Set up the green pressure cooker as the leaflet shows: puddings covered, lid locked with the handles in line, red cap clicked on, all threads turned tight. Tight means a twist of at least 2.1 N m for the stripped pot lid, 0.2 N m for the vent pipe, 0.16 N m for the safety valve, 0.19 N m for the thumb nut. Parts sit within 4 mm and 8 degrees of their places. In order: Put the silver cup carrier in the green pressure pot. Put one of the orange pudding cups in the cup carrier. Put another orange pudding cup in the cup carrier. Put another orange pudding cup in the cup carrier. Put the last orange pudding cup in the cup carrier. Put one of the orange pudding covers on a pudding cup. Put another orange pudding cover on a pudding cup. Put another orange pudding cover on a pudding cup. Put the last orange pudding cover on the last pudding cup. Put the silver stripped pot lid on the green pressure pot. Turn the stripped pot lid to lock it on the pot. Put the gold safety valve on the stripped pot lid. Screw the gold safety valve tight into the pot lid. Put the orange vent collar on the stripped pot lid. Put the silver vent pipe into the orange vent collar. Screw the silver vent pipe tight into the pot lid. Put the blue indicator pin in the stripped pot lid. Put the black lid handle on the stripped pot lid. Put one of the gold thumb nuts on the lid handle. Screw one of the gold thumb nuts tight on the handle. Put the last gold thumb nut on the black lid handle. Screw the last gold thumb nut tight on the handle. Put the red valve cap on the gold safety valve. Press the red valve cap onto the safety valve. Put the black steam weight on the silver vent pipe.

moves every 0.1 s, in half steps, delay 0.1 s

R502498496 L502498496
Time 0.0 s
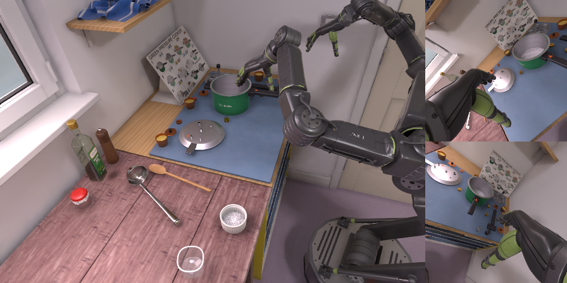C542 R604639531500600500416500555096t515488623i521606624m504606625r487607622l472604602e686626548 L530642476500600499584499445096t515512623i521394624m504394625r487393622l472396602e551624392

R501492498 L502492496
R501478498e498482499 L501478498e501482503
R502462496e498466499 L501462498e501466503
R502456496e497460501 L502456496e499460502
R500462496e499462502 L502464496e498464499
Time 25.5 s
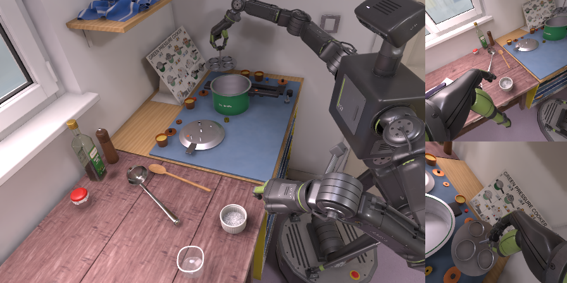C542 R497656598499600500400499492014t515530624i524559625m507560625r490541557l478541552e588625572 L533650352516594530589500455096t515512623i523394624m506394625r490460566l479461560e607647312

R519484429498450499500
R519490429498450499500
R520492427498450499500r500502499
R520490427498450499500
R520490427500450500500
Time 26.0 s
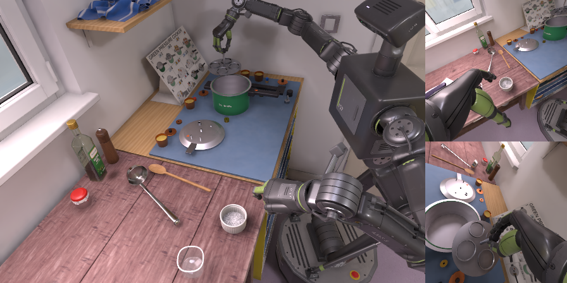C542 R502653579500600500415500447014t515530624i524559625m507560625r490542556l478542551e589625573 L533650352516594530589500455096t515512623i523394624m506394625r490460566l479461560e607647312

R519490429500450500500
R518490433498454499500e488488492
R516490436498458499500
R517494444498462499500
R515500452498466499500
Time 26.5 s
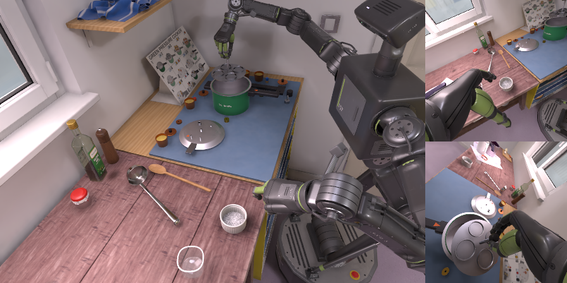C542 R506651561500600500446500416014t515530624i524559625m507560625r490543556l478542551e587623572 L533650352516594530589500455096t515512623i523394624m506394625r490460566l479461560e606648312

R512508461500472500500
R510520471500480500500
R506520483500488500500
R504508493
hold
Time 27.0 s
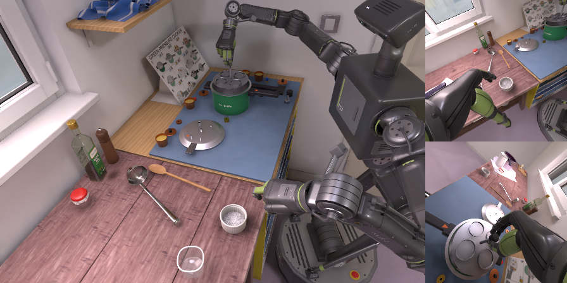C542 R508655553501600500464500407014t515530624i524559625m507560625r490543556l478542551e585624571 L533650352516594530589500455096t515512623i523394624m506394625r490460566l479461560e606648312

hold
R503512499497504501500t502512496m499492496
R502530501497508501500
R502546501
R503556499
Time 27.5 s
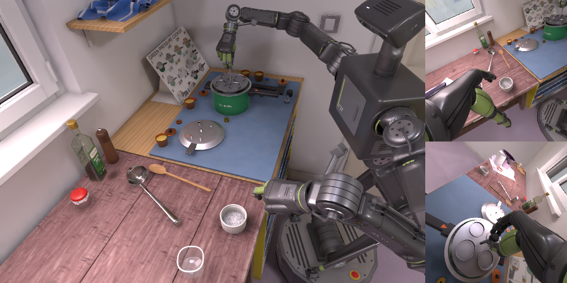C542 R508660553500600499461499408014t516530624i524559625m506559625r490543556l478542551e586626572 L533650352516594530589500455096t515512623i523394624m506394625r490460566l479461560e607648312

R503566499
R503570499
R503570499e505514503
R503564499e502508501
R503552499
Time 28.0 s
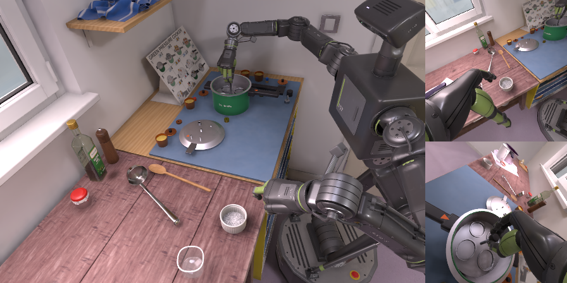C542 R508678553500600499461499408014t516529624i524559625m506559625r490543556l478542551e588631573 L533650352516594530589500455096t515512623i523394624m506394625r490460566l479461560e606648312

R503542499t501513497m500494497
R503530499
R503520499
R503508499
R503500499
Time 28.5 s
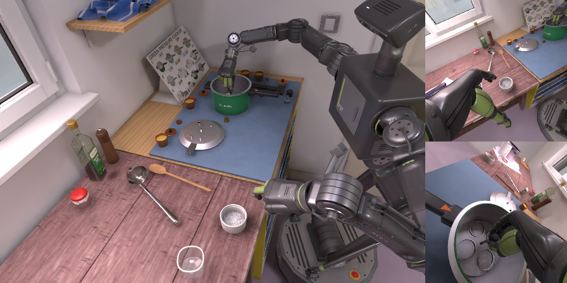C542 R508690553500600499461499408014t516530624i524559625m506559625r490543556l478542551e588633574 L533650352516594530589500455096t515512623i523394624m506394625r490460566l479461560e606648312

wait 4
R502498501
hold
hold
Rt500509497i499496498m500495498
R502498501t500503499i500499499m500498499
R502496501t500499500i500501500m500501500
Rt500497500i500503500m500503500
R503494499t500495500i500505500m500505500
R503488499t500490500i500513500m500513500r500498504l500498504
R498468499500502500500t499494500i500511500m500510500r500499504l500499503
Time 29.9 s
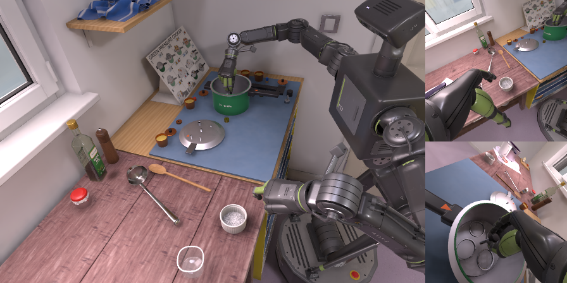C542 R508690553500600499461499408021t516526624i524562625m506562625r490543556l478542551e588634574 L533650352516594530589500455096t515512623i523394624m506394625r490460566l479461560e606648312

R491448500501506503500t499498500r500498507l501498506
R473444500504516506500i500502500l501500503
R452452498506528510500r500500504l500500503
R428470498509538513500r500500502l500500502e481478488
R411488499514548518500r500500502
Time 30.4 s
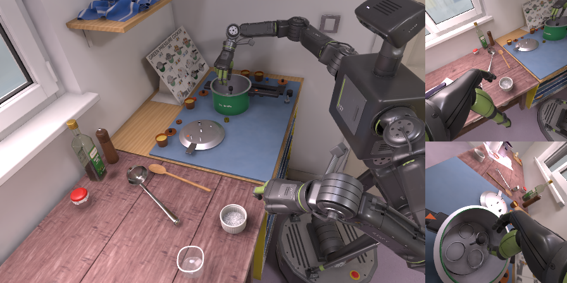C542 R501678553496600502450499413036t515521624i524573625m506572625r490541563l478540557e587631573 L533650352515594530589500455096t515512623i523394624m506394625r490460566l479461560e606648312

R400498500517554520500
R395506500520556519500r500500502l501500501
R396518498521556517500
R403530497520552514500l500499501
R411530496521546512500
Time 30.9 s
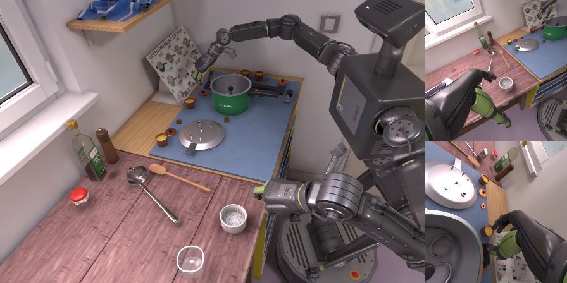C542 R476678554487597519418500443036t515522624i524573625m506572625r490541566l479540559e574626566 L533650352516594530589500455096t515512623i523394624m506394625r490460566l479461560e606648312

R420528499520542510500
R443538499515530505500e441520444
R467550499509518504500e458536464
R487554503505510503500
R498544504
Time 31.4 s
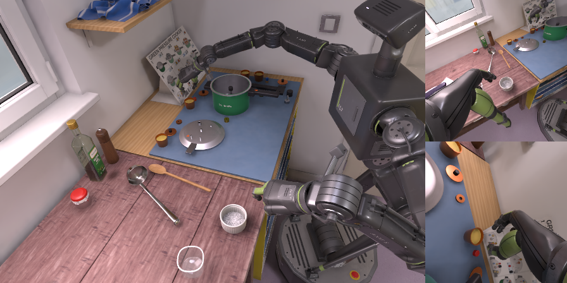C542 R455689554491592539402500478036t515522624i524573625m506572625r490541566l478539560e557628552 L533650352516594531589500455096t515512623i523394624m506394625r490460566l479461560e607648312

R502526501
R502508501
hold
hold
hold
hold
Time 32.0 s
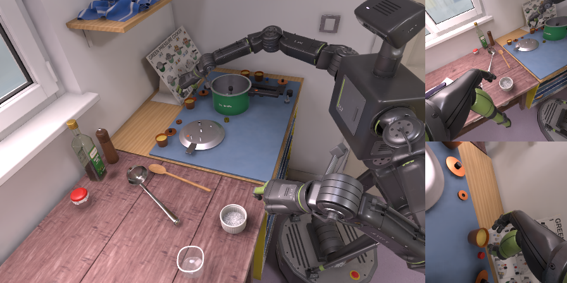C542 R454696554491591540402499479036t515522624i524573625m506572625r490541566l478539560e555631550 L533650352516594531589500455096t515512623i523394624m506394625r490460566l479461560e607648312

hold
R504498502
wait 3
Rt500487500i500513500m500513500
Rt500482500i500518500m500518500
Ri500515500
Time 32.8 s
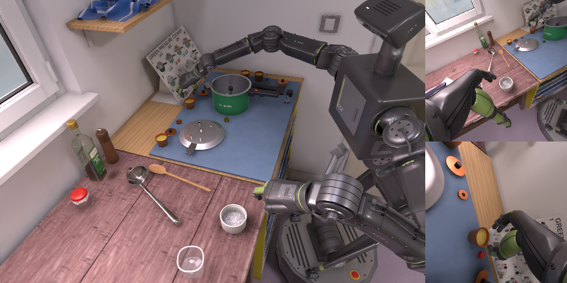C542 R454696554491591540402499479048t515516624i524579625m506579625r490541566l478539560e555631550 L533650352516594531589500455096t515512623i523394624m506394625r490460566l479461560e607648312

hold
Rt500497500
hold
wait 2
R504508502
R504524500
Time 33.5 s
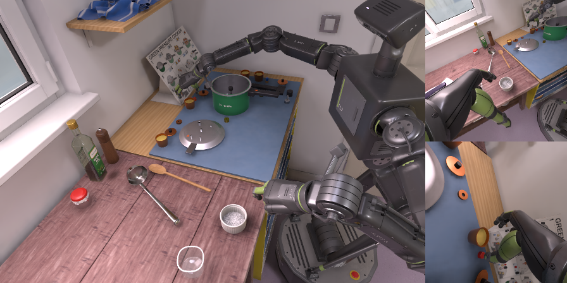C542 R454696554491591540402499479072t515503624i524590625m506590625r490541566l478539560e555631550 L533650352516594531589500455096t515512623i523394624m506394625r490460566l479461560e607648312

R503536499
R501536498
R502532501
R504526502500500500500
R504518502
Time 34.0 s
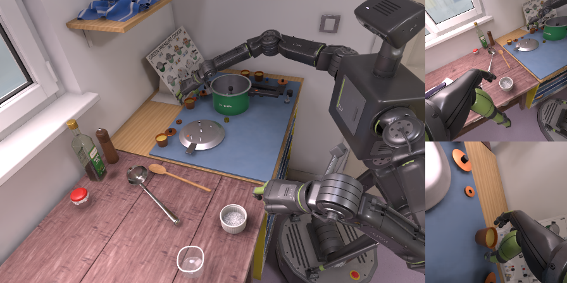C542 R454704554491591540402500479072t515503624i524590625m506590625r490541566l478539560e554635549 L533650352516594531589500455096t515512623i523394624m506394625r490460566l479461560e607648312

hold
R503500499
hold
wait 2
Rt500507500i500493500m500494500
Rt500513500i500487500m500488500
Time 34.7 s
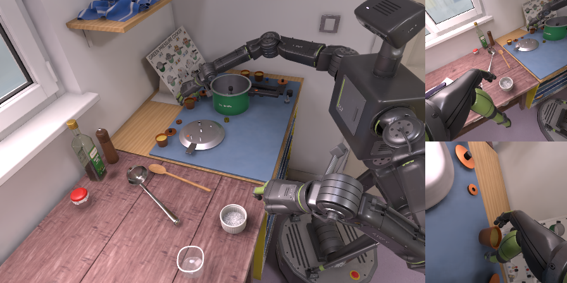C542 R454707554491591540402500480071t515503624i524590625m506590625r490541566l478539560e554637549 L533650352516594531589500455096t515512623i523394624m506394625r490460566l479461560e607648312

Rt500513500i500488500m500488500
Rt500503500i500498500m500499500r500500499l501500500
Rt501506500i499498500m500499500r500500498l501501498
Rt501510499i499496500m500497499r500500497
R502492501t501511499i499494500m500495499r500500497l501500497
R502468501t500511498i500492499m500494499r500500497l501500497
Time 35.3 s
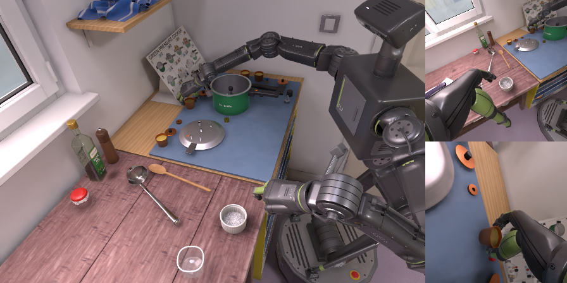C542 R454707554491591540402500480049t515516624i524580625m506580625r490541565l479540558e554637549 L533650352516594531589500455096t515512623i523394624m506394625r490460566l479461560e607648312

R503440499r500500497e503468504
R505420498500498500500r500500497l500500498
R512412499500492500500r500500497l500500498
R528410498500474500500l500500498
R544416497498456499500r500501497l500501498
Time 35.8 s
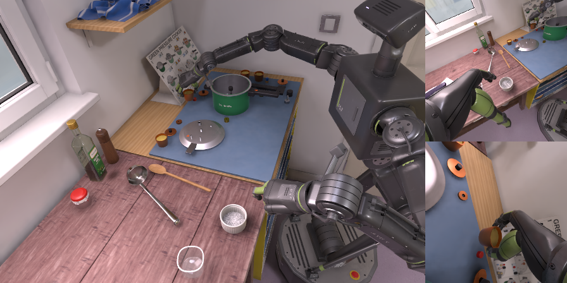C542 R455694554491591540402500478048t515516624i524578625m506579625r490540561l479539555e557629552 L533650352516594531589500455096t515512623i523394624m506394625r490460566l479461560e607647312

R556434499498442499500
R563454498500434500500
R564464496500430500500r499501498l500501499
R565466494498430499500e541512529
R563468493498428499500e531508520
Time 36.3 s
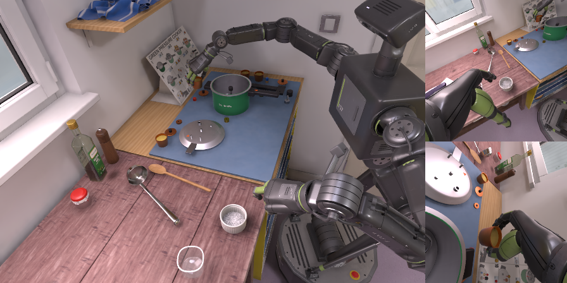C542 R469675552471591530428500430048t515516624i524578625m506579625r490541557l479541552e573629566 L533650352515594531589500455096t515512623i523394624m506394625r490460566l479461560e607647312

R563472495498430499500e519508512
R563480495498432499500e508506506
R560486496498434499500
R553488497500438500500
R548490497500444500500
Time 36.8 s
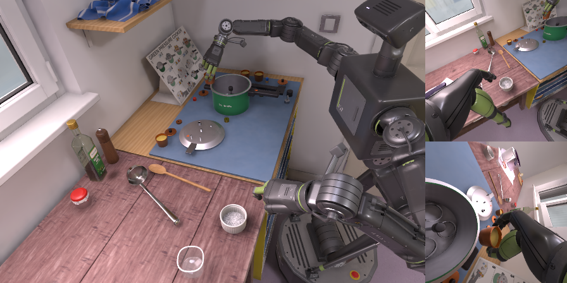C542 R485669550459591506485500401048t515516624i524578625m506579625r490542556l478541551e579631569 L533650352516594531589500455096t515512623i523394624m506394625r490460566l479461560e606648312

R542494496499452497500
R537502498499460497500t502512499i499494500r500501499l500501499
R528514498501468498500
R521524499501478498500
R513518500500488500500
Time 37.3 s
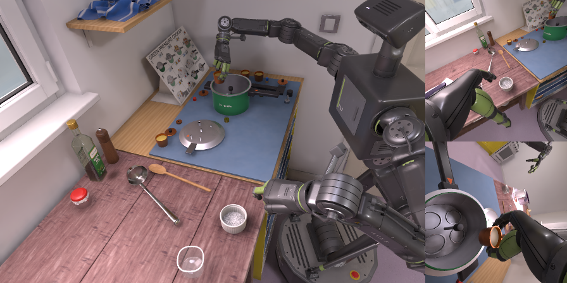C542 R495668549460591489525500403048t515516624i524578625m506579625r490542556l478542551e577632568 L533650352516594531589500455096t515512623i523394624m506394625r490460566l479461560e606648312

hold
hold
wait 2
Rt500511499i499493499
R501496498
hold
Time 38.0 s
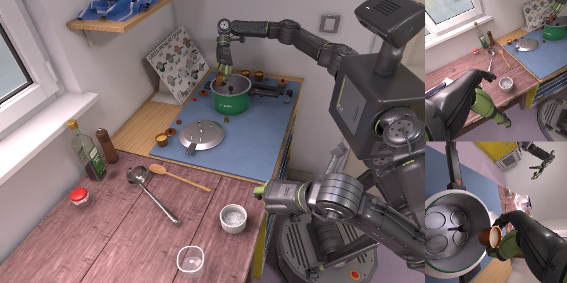C542 R497672549461591486533500405048t516516624i524579626m506579625r490543555l478542551e577633568 L533650352516594530589500455096t515512623i523394624m506394625r490460566l479461560e606648312

R501496498
hold
R503498499
R503500499
R503514499
R502528501502500501500
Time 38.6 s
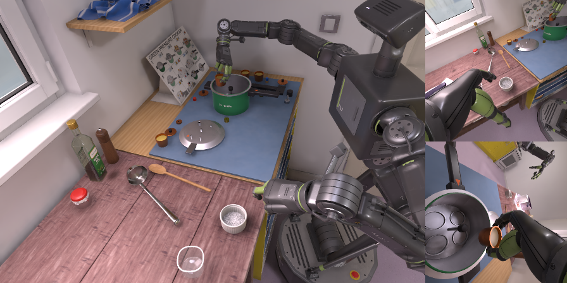C542 R496672548461591486533500405048t515515625i524578625m506579625r490543555l478542551e577633568 L533650352516594530589500455096t515512623i523394624m506394625r490460566l479461560e606648312

R502542501e502508501
R502550501e500506500
R504560500
R503566499
R503564499
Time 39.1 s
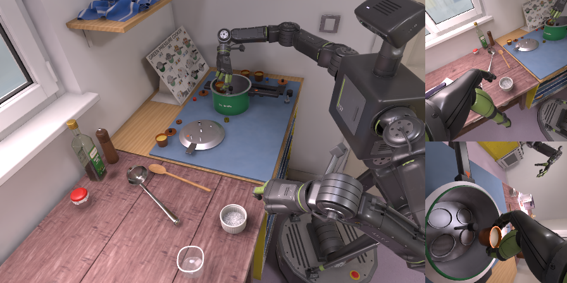C542 R496683548461591487533501405048t515515625i524578625m506579625r490543555l478542551e577635569 L533650352516594530589500455096t515512623i523394624m506394625r490460566l479461560e607648312

R503558499
R502550501
R502540501
R503528499
R504518497
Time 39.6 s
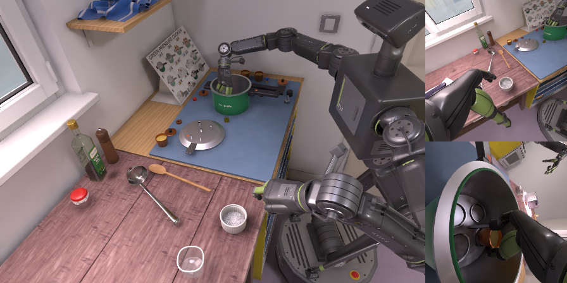C542 R496700549461591487533501405048t515515625i524578625m506579625r490543555l478542551e576641568 L533650352516594530589500455096t515512623i523394624m506394625r490460566l479461560e607648312

R503508499t499512498m500496500
hold
hold
Rt501506500i500497500m500498500
R501498498t501500500i500499500m500500499
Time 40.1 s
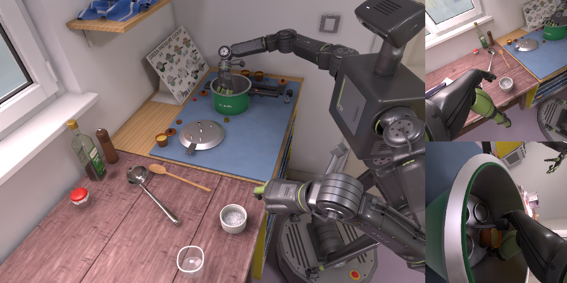C542 R496703548461591487533500405048t514516624i524578625m506579625r490543555l478542551e576642568 L533650352516594530589500455096t515512623i523394624m506394625r490460566l479461560e607648312

R501496498t501498500i500502500m500502500
Rt501497500i500504500m500504500
R502494501
R503488499t500498500m500501500
R503466499r500499502l500499501
R503442499r500498506l501497503
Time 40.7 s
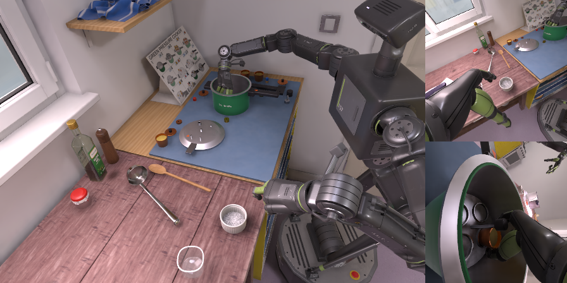C542 R496702548461591487533501405055t515512624i524582625m506583625r490543555l478542551e576642568 L533650352516594530589500455096t515512623i523394624m506394625r490460566l479461560e606648312

R502424501r500499505l501497505e504472504
R502416501r500499507l501498506e504468500
R503414499l500500504e500470500
R503420499r500499504l500500502
R502426501r500500502l500500502
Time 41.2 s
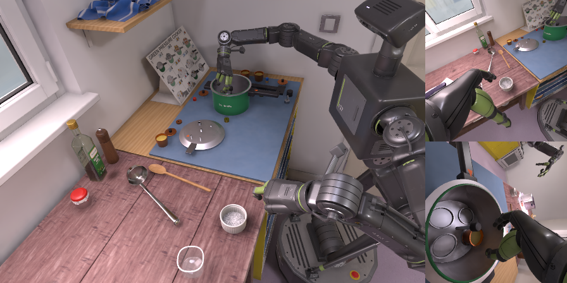C542 R496683548461591487532501405056t515511624i524582625m506582625r490540564l478539557e577635569 L533650352516594530589500455096t515512623i523394624m506394625r490460566l479461560e607648312

R502440501
R503464499r500500501l501500502
hold
hold
hold
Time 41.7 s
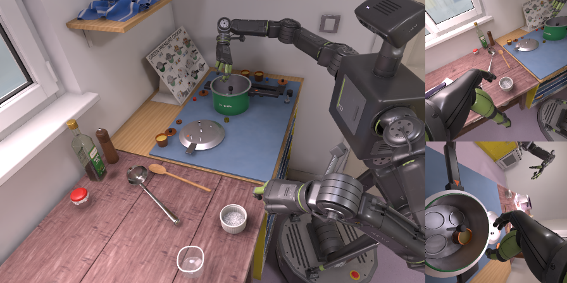C542 R496670548461591487533501405056t515511624i524582625m506582625r490540566l479539560e577632568 L533650352516594531589500455096t515512623i523394624m506394625r490460566l479461560e607648312

hold
B500501501
B503505511
B507512528
B511520545
B513524553
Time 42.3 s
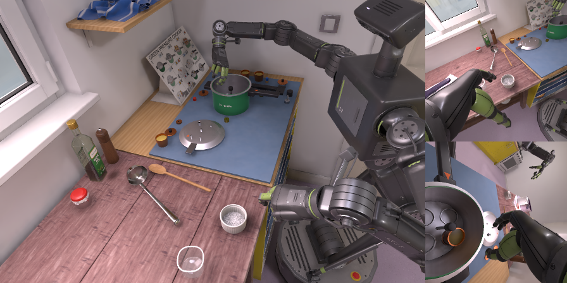C542 R490671539461591484538500407056t515511624i524582625m506582625r490540566l479539560e571632564 L537649345514594531591500460096t515512623i523394624m506394625r490460566l479461560e610648309

B513524551
B510519541
B505510523
hold
hold
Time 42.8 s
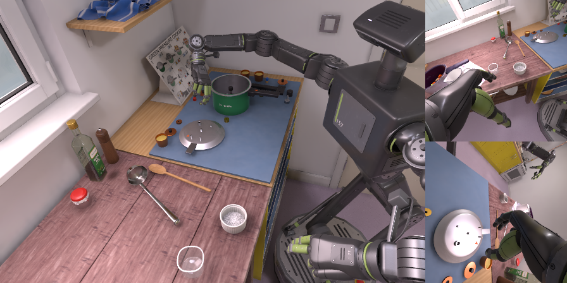C542 R473670504465591480551501414056t515511624i524582625m506582625r490540566l479539560e548632542 L547651319509594534596500473096t515512623i523394624m506394625r490460566l479461560e629647297

hold
hold
hold
hold
hold
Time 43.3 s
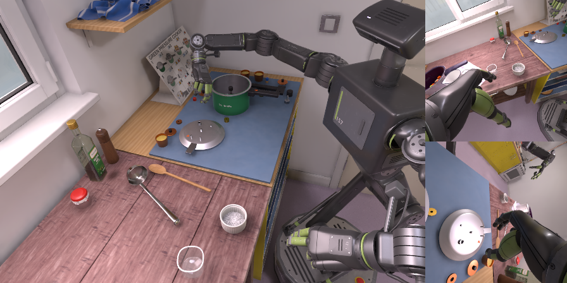C542 R473670507464591480551501414056t515511624i524582625m506582625r490540566l479539560e548632542 L547650322509594533596500473096t515512623i523394624m506394625r490460566l479461560e628648297

hold
hold
hold
R485490490500512500500t500492500i499508500m500508500
R466486479500524500500
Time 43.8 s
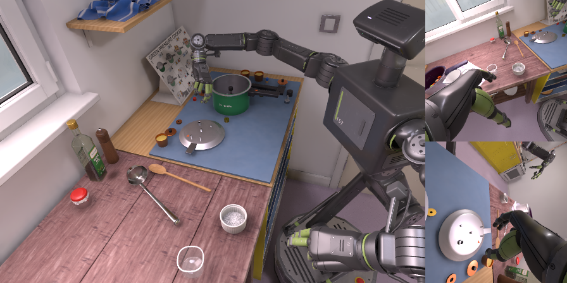C542 R473670507464591480550501413056t515511624i524582625m506582625r490540566l479539560e548632542 L548650322509594533596500473096t515512623i523394624m506394625r490460566l479461560e628647297

R452500472500536500500
R441522466500544500500i500502500
R430536461500550500500
R422542459499556502500e474502472
R417546457499560502500
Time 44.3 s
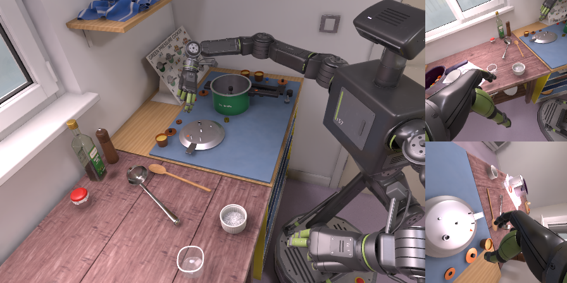C542 R456675498460592495512500401072t515503624i523590626m506590625r490540566l479539560e543632538 L548650321509594533596500473096t515512623i523394624m506394625r490460566l479461560e628648297

R415544456501562503500
R421544457501558503500
R428540460499550502500
R438538467499544502500
R450536475501538503500
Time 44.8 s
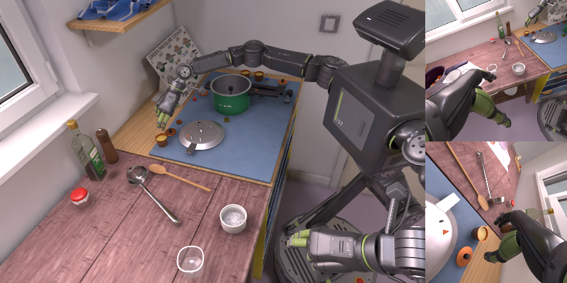C542 R436686489462592514465500406072t515503624i523590626m506590625r490540566l479539560e532634524 L548650321509594533596500473096t515512623i523394624m506394625r490460566l479461560e628648297

R466538483501526503500
R478536489501516503500
R491524496e491510478
R500506500500502500500e493502488
Re498500495
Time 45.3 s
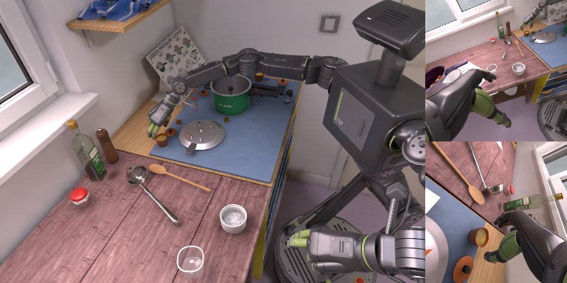C542 R427696484466591523445500416072t515503624i523590626m506590625r490540566l479539560e527637513 L548650321509594533596500473096t515512623i523394624m506394625r490460566l479461560e628648297

hold
R504500502
R504514502
R504530500
R503538499
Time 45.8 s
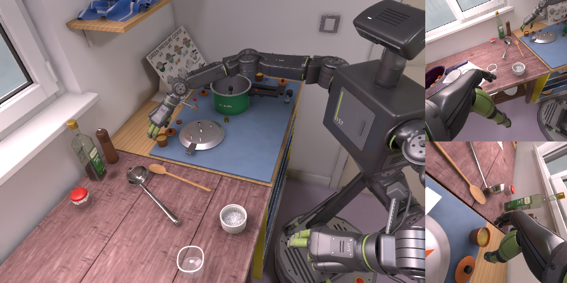C542 R427698485466591523445500416072t515503624i523590626m506590625r490540566l479539560e527638513 L548650321509594533596500473096t515512623i523394624m506394625r490460566l479461560e628647297

R502536501
R504530502
R504522502
R502510501
hold
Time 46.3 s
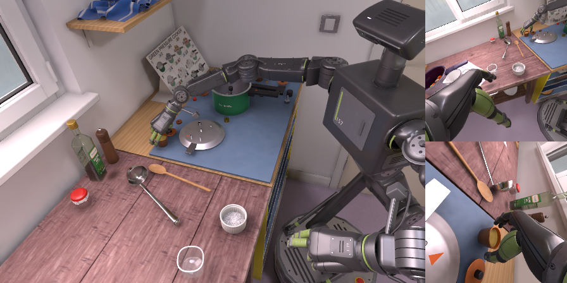C542 R427707485466591523445500416072t515503624i523590626m506590625r490540566l479539560e526643512 L548650321509594533596500473096t515512623i523394624m506394625r490460566l479461560e628647297

hold
Rt500506500i500495500m500494500
Rt500512500i500489500m500488500
Rt500512500i500489500m500488500
Rt500501500i500501500m500499500
Rt500504500i500500499m500499500r500500499l500500499
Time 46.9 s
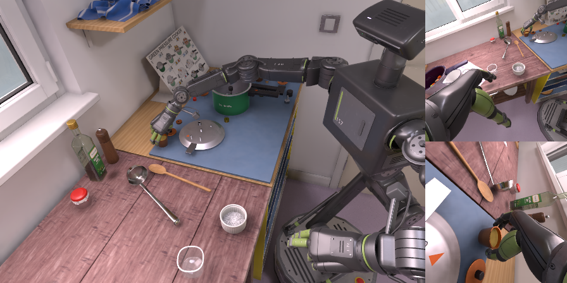C542 R427707484466591523445500416056t515511625i523583626m506582625r490540566l479539560e526644511 L548650321509594533596500473096t515512623i523394624m506394625r490460566l479461560e628647297

Rt501508499i500498499m500498499r500500497l500500497
R502494501t501512499i500493500m500493499l501500497
R502470501r500500497
R502442501t500510499i500493500m500492499r500500497l501501497e502462505
R504424502t500511499
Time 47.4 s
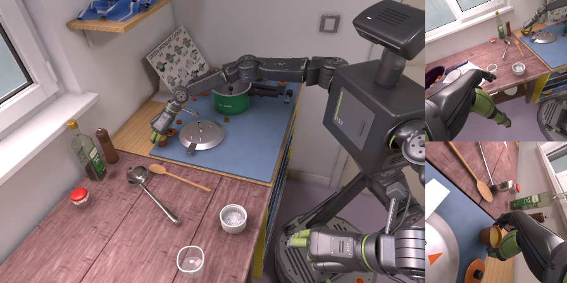C542 R427705484466591522445500416048t515516624i524580626m506579625r490540563l479539557e526643512 L548650321509594533596500473096t515512623i523394624m506394625r490460566l479461560e628647297

R505412503r500500497
R505406503t500512498r500501497l500500498
R502402501m500494499l500500498
R503408499
R503416499r500501498l500501498
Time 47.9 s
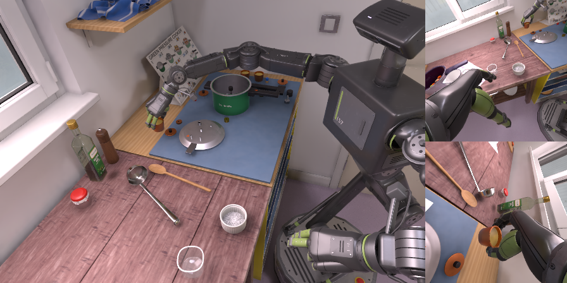C542 R427684485466591523445500416048t515516624i524579625m506578625r490540559l479540553e527630514 L548650321509594533596500473096t515512623i523394624m506394625r490460566l479461560e629647297

R502428501e501468485
R504440502e500472487
R504464502r499501499l500501499e501482489
R502486501e499498493
Re498506495
